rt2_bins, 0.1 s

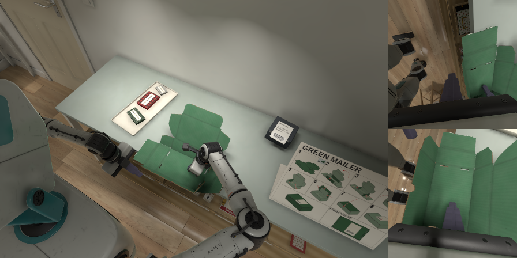R 500 -93 818, -2 33 -94, 100 8 1, 0. L 344 76 862, 16 -34 -93, 98 -3 18, 0. Base. Camera 131 -315 1776, 49 28 -83, 51 -86 2

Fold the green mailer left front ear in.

0 128 128 128 128 128 128 255 135 131 122 129 126 123 254 128 128 128
